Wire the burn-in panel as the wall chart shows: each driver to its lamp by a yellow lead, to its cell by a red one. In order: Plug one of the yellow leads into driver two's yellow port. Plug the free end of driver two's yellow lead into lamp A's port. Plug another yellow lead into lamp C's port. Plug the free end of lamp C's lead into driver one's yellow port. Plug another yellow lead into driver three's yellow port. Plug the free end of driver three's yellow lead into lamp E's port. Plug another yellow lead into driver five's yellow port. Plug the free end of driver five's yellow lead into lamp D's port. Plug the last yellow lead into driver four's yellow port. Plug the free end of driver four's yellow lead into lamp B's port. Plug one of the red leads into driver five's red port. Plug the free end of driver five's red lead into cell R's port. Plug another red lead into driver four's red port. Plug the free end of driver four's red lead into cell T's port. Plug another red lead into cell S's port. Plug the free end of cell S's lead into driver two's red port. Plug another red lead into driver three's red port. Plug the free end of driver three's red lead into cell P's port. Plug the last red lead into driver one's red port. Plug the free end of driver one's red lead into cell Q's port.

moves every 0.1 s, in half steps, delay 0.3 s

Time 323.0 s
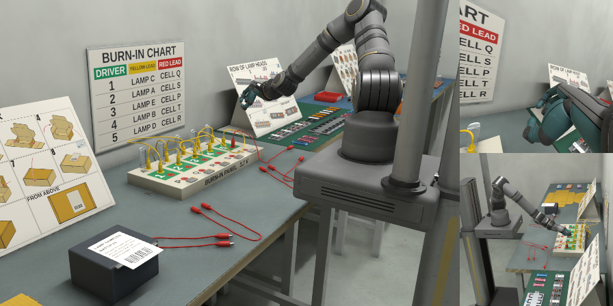C519 R510584628439576523495467594012t514523591i515557591m505537562e589506561

R522500509491544514500
R524502505493544514500
R524502503493544514500e486504503
R526502501493546514500e488506505
R526500501493546512500
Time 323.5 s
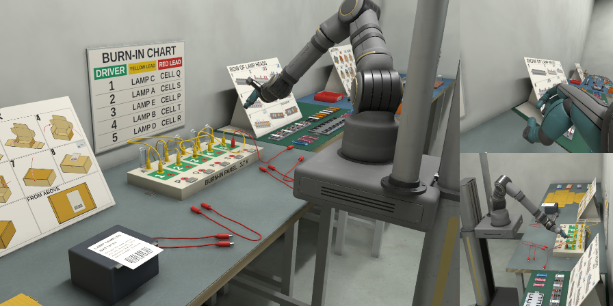C519 R515584632439569538529476592012t514523591i515557591m505537562e585505560

R528500499492546510500
R530500497494546510500
R530500493494546510500
R532500492494546510500
R532500490494546508500
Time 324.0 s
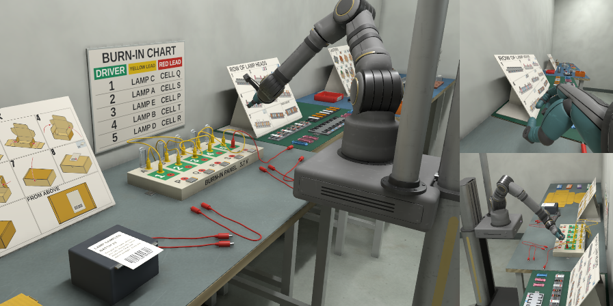C519 R521585632447566553561485578012t514523591i515557591m505537562e582506561

R534500490494548508500
R536498490494548508500
R533500488494548506500e492512508
R535498488494546506500e494514510
R535500488494546506500
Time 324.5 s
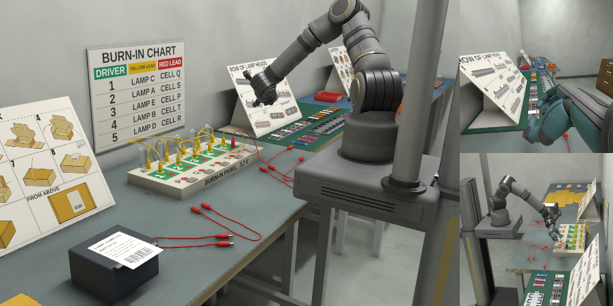C519 R528585631463565567584493553012t514523591i515557591m505537562e578507561

R536500490494548506500
R534500490494548504500
R532500490492548504500
R532500492492546502500
R532506494492548502500
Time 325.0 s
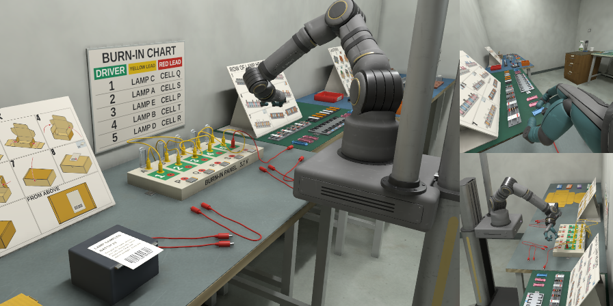C519 R537584629484566573598500521012t514523591i515557591m505537562e577509563

R532516494492546502500
R530536497492548502500
R530554499492546502500
R526576501492546500500
R520590501490546500500
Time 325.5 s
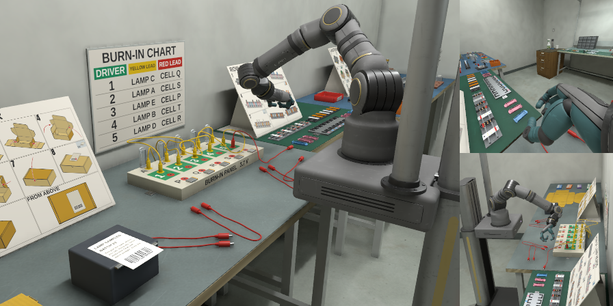C519 R545586627508570571599503486012t514523591i515557591m505537562e574514565

R514594501490546500500
R508590502490542502500
R504576500492532502500
R502562500494522500500
R502542500496512500500
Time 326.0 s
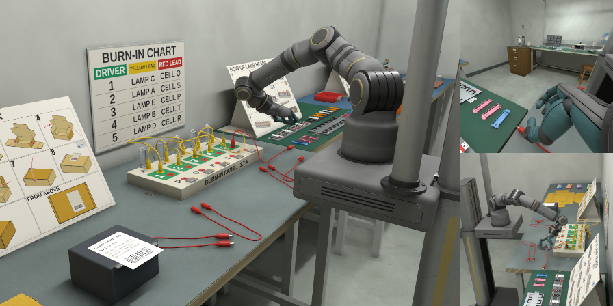C519 R551602627530575559588502452012t514523591i515557591m505537562e568530571

R500528500
hold
hold
hold
hold
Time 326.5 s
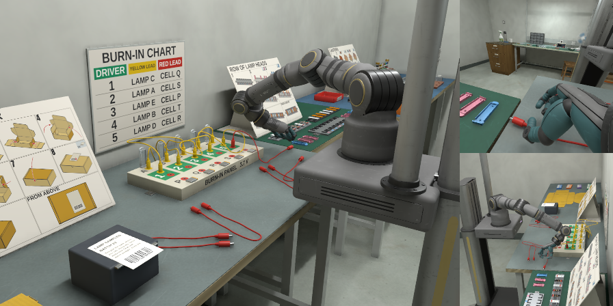C519 R551614626539577549579499438012t514523591i515557591m505537562e563544572

R507508512
R515516523
R519526529
R519528529500498502500
R515530521
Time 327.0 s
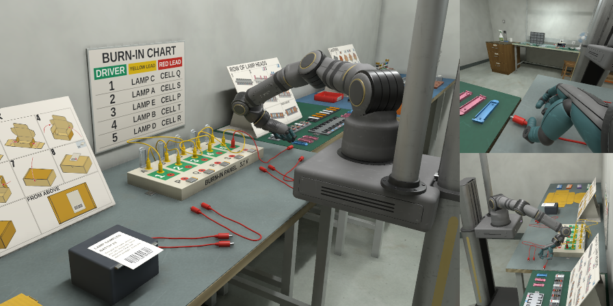C519 R552616627539578550579500438012t514523591i515557591m505537562e563544572

R511530515
R504528508
R502526504
R500520500
R500514500
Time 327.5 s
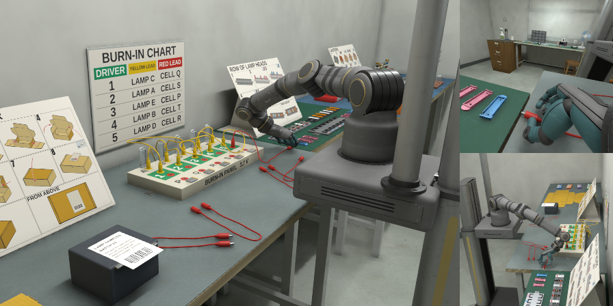C519 R555622632538578550579500439012t514523591i515557591m505537562e562551572

hold
hold
hold
hold
R500498500t500504500i500495500
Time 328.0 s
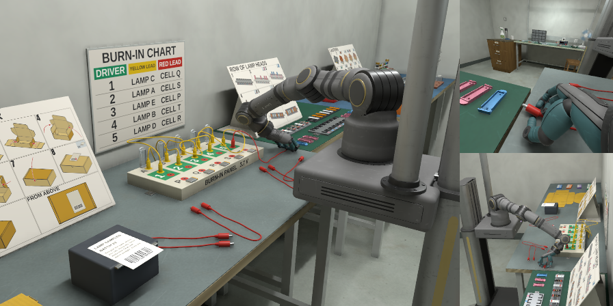C519 R555625632538578550579500439012t514523590i515557591m505537562e561555571

R500496500
hold
Rt500502500i500495500
Rt500502500i500495500
Ri500495500
Rt500498500i500499500
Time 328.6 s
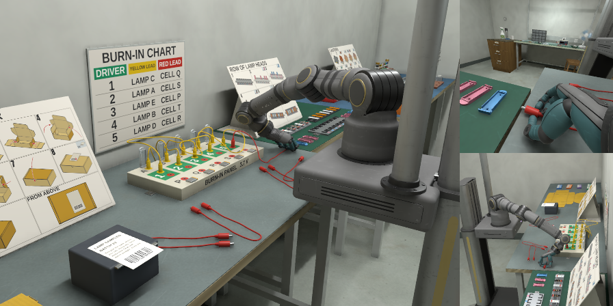C519 R555625632538578550579500439006t514526591i515553592m505537562e561555571

Rt501507496i502492495m500500499
Rt502515491i503485490m500500497
Rt503520488i504481487
R500494500m500500497
R500490500t502518490i503483489m500500497
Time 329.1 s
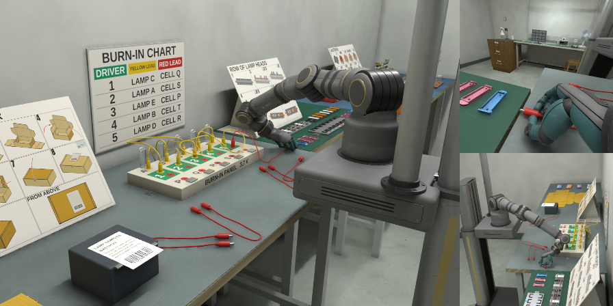C519 R555625632538578550579500439004t514527590i515549592m505537562e561555571

R500478500t501514493i502487492
R500470500t501509495i502491494m500500497
R500462500
R502460500i501491494m500500498
R500462500i499491495m500500498
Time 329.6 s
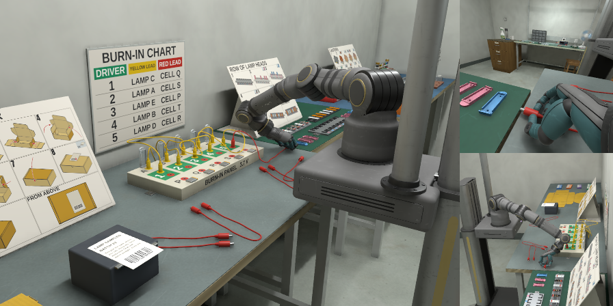C519 R555624632538578550579500439002t515528591i516548592m505537557e562553571

R500466500
R500476500
R500484500m500501498
R500492500
Rt501511495
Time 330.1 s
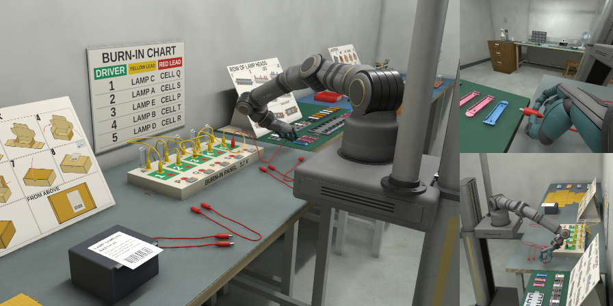C519 R555616632538578550579501439003t515527590i516547592m505537554e564547572

Ri502490494
hold
Rt501512494
Ri501489493
R500496500
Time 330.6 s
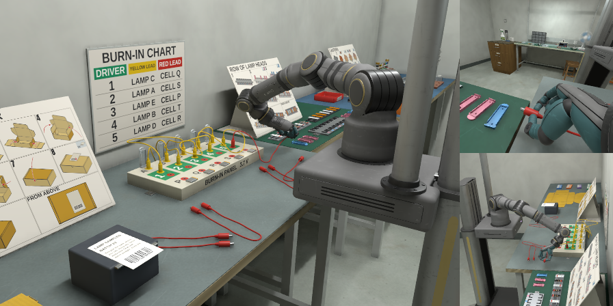C519 R555614632538578550579500439003t515527590i516547592m505538552e564545572

R500488500498496500500t501510495i500490494
R500472498496490502500i500491495
R498446494490478506500t501507497i499493496e538434504
R493422488486468509500e550410500
R487404483483462511500t502508496e554400491
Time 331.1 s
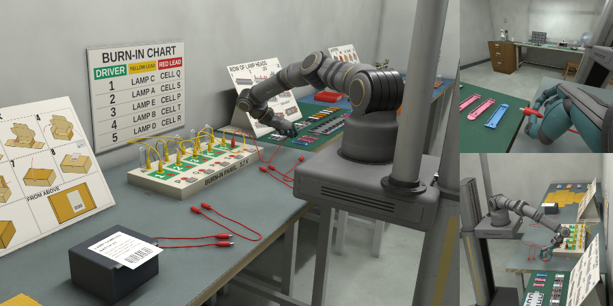C519 R555613632538578550579500439003t515527590i518547592m505538552e564545573

R481398479480458509500t502509496i501492495
R477406473480458507500t501511495i501491494
R473420471478456507500t501512494i501490493
R470446469478458505500t501513494i502489493
R470470469476458503500t502513493i502488492
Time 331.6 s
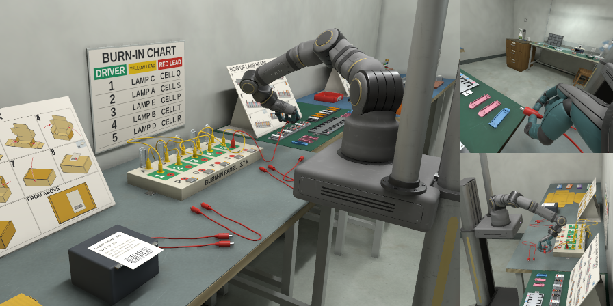C519 R553598630522585549591500459003t515527590i516547592m505538552e573527572

R468488470478458503500
R468496470476456501500
R468498470478456501500
R468500470476456499500t501511495i502490494
R468498470478458497500t501510496i502491495
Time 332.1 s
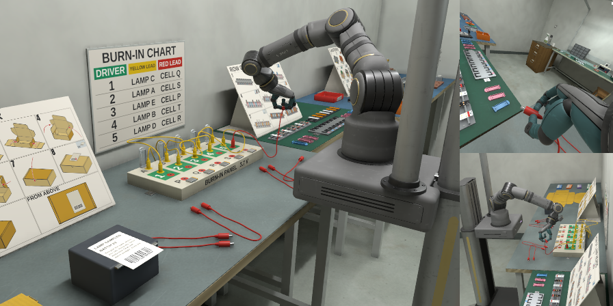C519 R546587623504592538599500490003t515528590i515548592m505538552e579515567

R468498470478458495500t501508496i502492495
R466498470478458495500t501505498i501495497e504496498
R466500470478456493500e504498500
R466500470480456493500i500494497
R466500470482456491500
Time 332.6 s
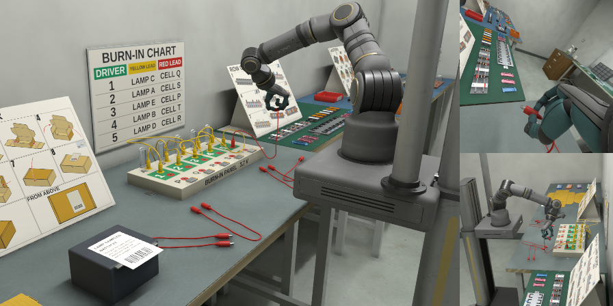C519 R539587616495597522597499522003t516528590i516548592m505538552e581511565

R466498470481458489500
R466498470481456487500t500506497
R464500470481456487500i501494496
R464500470483456487500t500507497i501493496
R464500470485458485500
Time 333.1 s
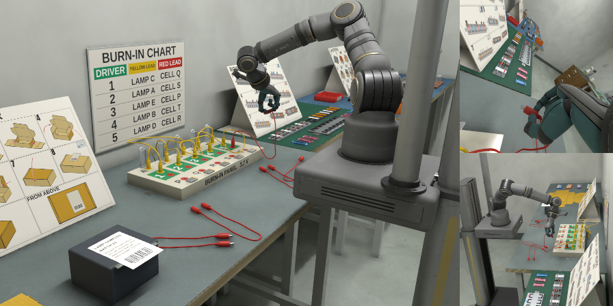C519 R532587609497600506585499552003t516528591i515548592m505538552e580510564

R464500468485456483500
R464500468487456483500
R464500468487456483500
R464500468489458481500e476508499
R464500468491458480500e474510499
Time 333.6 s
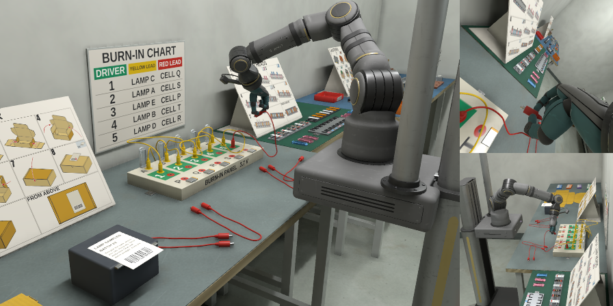C519 R525587601508599494564499577003t516528590i515548592m505538552e577511564

R464500468491456480500
R464500466493456480500
R464500466495456478500
R464502466497456478500
R464502466497456478500
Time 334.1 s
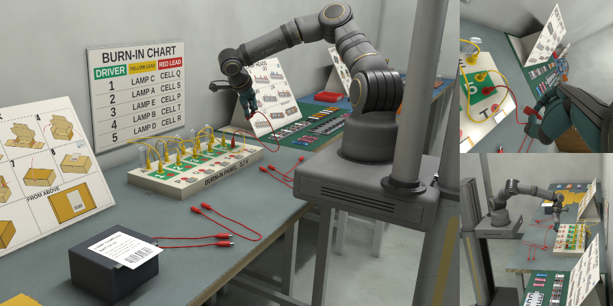C519 R518587594525596492536499593003t516528590i515548592m505538552e571512563

R464502466499458478500
R464500464501458478500
R464500464501456478500
R466500464503456480500
R466502464503456480500e473506489
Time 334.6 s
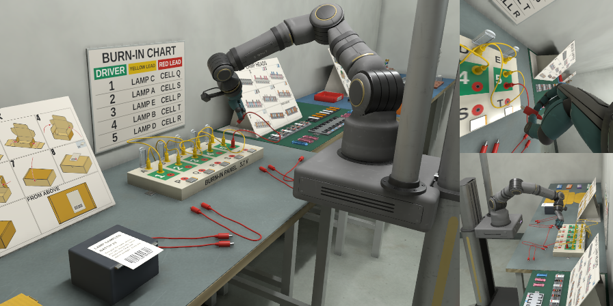C519 R511587587542591500503498600003t516528590i515548592m505538552e565512561

R466502464507456480500
R466502464507456480500
R466500464509456480500
R468502464509456482500
R468506464511456481500
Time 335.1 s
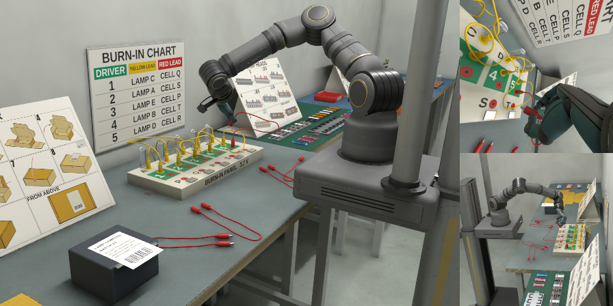C519 R503587580553583518470498596003t516528590i515548592m505538552e558513558

R470512463513456483500
R474530467513456483500
R479548473515458483500
R487566481515458485500e470532499
R491576486515460487500
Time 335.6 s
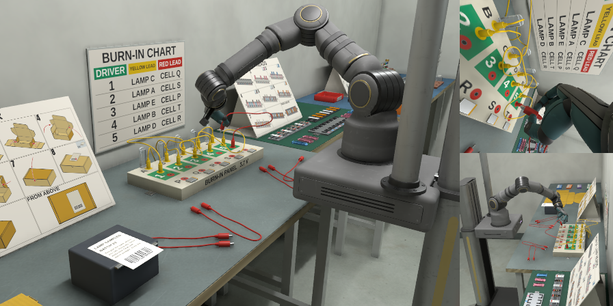C519 R496588572555572542441498581003t516528590i515548592m505538552e552513554

R498572492512468491500
R500562496508476494500t500508496i502492495
R502544498
R502528500
R502514500
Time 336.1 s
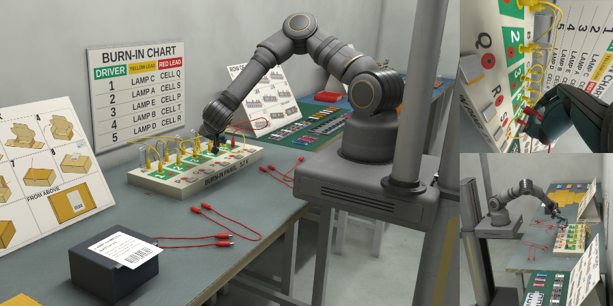C519 R493601569546560565419498559003t516528590i515548592m505538552e546519553

hold
hold
hold
hold
hold
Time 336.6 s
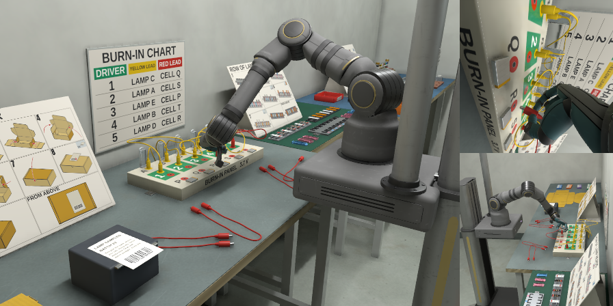C519 R493607568543559569416498554003t515528590i517548592m505538552e544522553

R502498502
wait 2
Rt501509496i501491495
R500500502
hold
Ri499490494
hold
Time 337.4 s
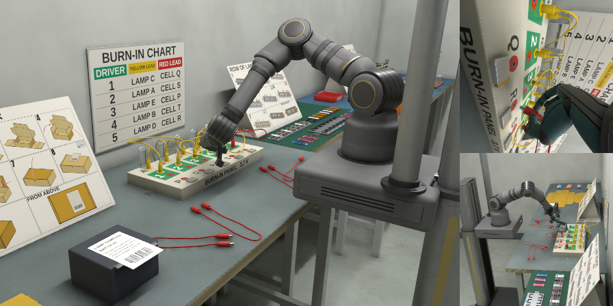C519 R493607569543559568416498554003t515528590i517548592m505538552e544522553

hold
hold
Ri502491494
hold
R500500502500500498500
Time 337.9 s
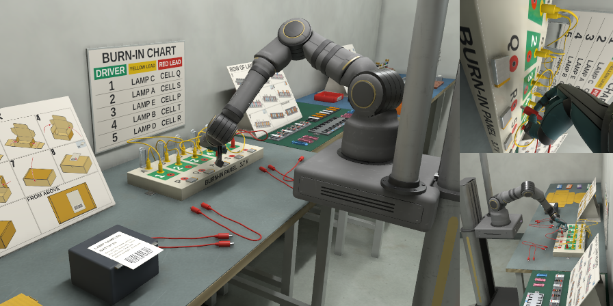C519 R493607569543559568416498554003t515528590i515547592m505538552e544522553

R502504504498500494500
R502508504496500492500
R502512504496500492500
R502512502
R500514502
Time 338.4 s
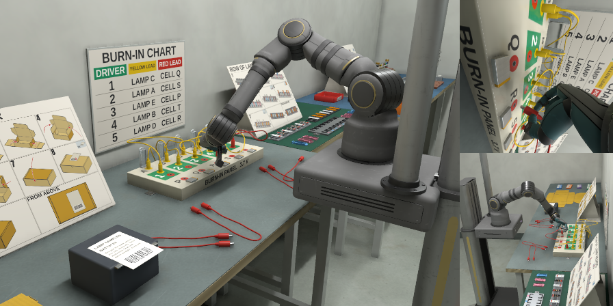C519 R493607569544559568416499554003t515528590i516547592m505538552e544522553

R500512502
R500512502
R500508500
R500508496
R498508496t501511494i502489493
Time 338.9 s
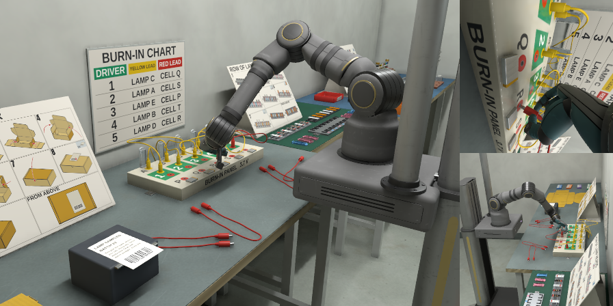C519 R493610569546558567416503555003t515528590i516548592m505538552e543524553

R498508494t502512493i503488492
R498508496t502512494
hold
hold
hold
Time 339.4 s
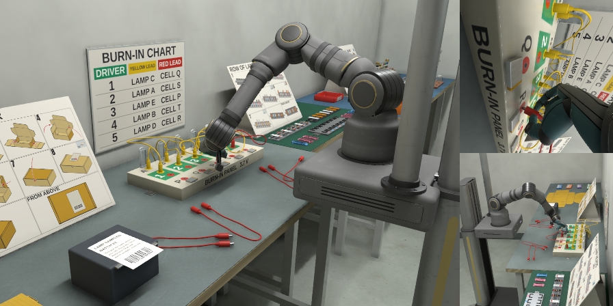C519 R493611569546558567416502555003t514528590i516548592m505538552e542525553

hold
R500506498t503515492i504486490
R500508498t503518489i504482487
R500510498t503519489
R502512498t504520489i505481486
R502512498
